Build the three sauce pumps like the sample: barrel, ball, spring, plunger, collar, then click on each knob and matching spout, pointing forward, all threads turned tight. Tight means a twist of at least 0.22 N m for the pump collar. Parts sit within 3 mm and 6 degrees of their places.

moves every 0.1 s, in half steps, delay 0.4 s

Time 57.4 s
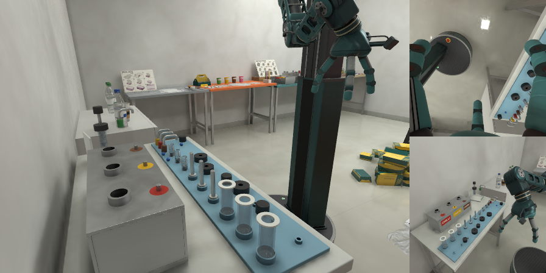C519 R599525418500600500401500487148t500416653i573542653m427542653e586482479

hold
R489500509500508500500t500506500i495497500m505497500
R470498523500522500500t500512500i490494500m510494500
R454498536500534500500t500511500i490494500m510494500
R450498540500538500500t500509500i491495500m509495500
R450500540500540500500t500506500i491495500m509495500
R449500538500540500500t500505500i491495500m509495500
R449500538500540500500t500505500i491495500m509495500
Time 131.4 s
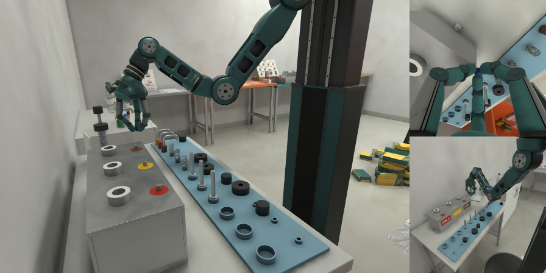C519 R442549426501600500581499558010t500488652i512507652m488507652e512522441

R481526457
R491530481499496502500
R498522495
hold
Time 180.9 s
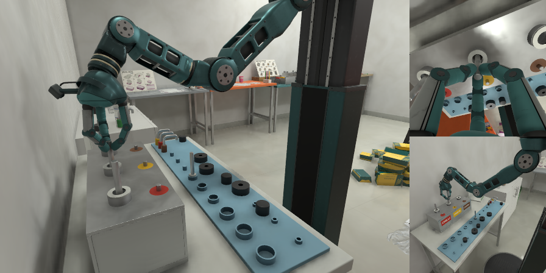C519 R446544373497600501542501591005t500489652i509505652m490506651e508511418

hold
hold
Rt500515492i480489487m519490488
Rt500505497i493496496m507496496
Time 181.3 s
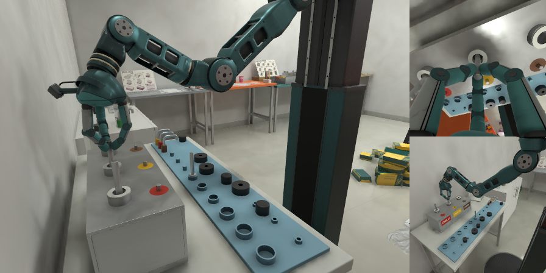C519 R446544373497600501542501591005t500489652i509505652m490506651e508511418

Rt500499500i501500500m499500500
Rt500499500
Rt500499500i501501500m499501500
Rt500498499i501501499m498501499
Rt500494500i505503500m495503500
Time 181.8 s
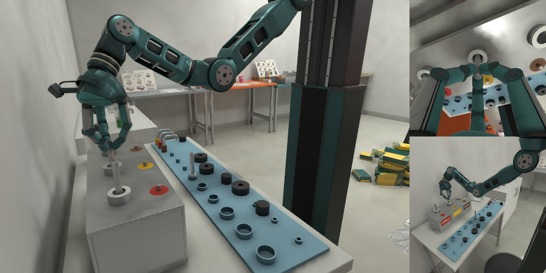C519 R446544373497600500542501591009t500487652i511506652m489507652e508511418

Rt500489500i510506500m491505500
hold
hold
hold
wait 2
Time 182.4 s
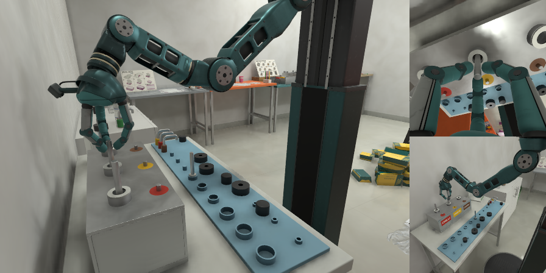C519 R446544373497600500542501591025t500478652i518510652m482510652e508511418

hold
R504476506t500499500m499501500
R512452514501504498500
R527434529501508498500
R542438544501510498500
R552464556500508500500
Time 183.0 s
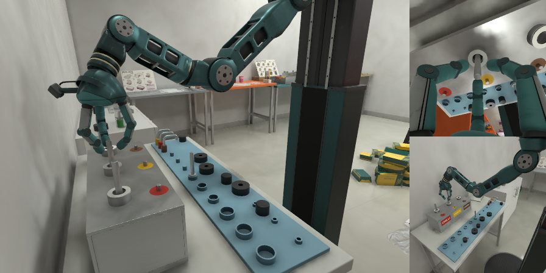C519 R446544373497600501542501591033t500475652i522513652m479512652e508511418

R557494561501508498500
R560528564501510498500
R561546567499512497500
R561560567499512497500
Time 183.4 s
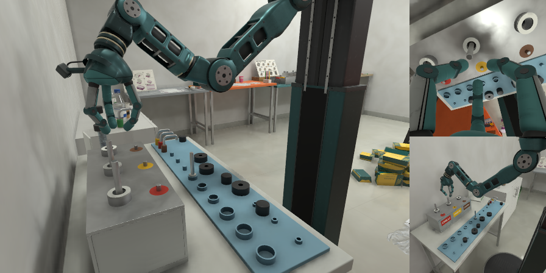C519 R452531379497600500547501589034t500474652i522513652m478513652e510514420

R562562565501510498500
R560564564502510496500
R560562564501512498500
R559560561501512498500
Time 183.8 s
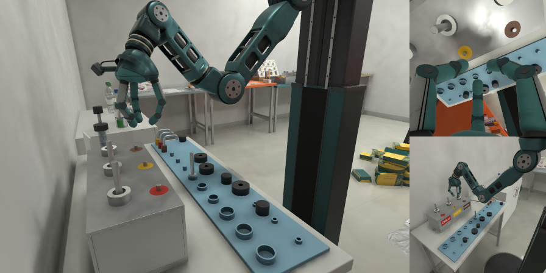C519 R464537393498600500553501585034t500474652i522513652m478513652e521526429

R555558560501510498500
R548552552501508498500
R541544543501508498500
R530532532
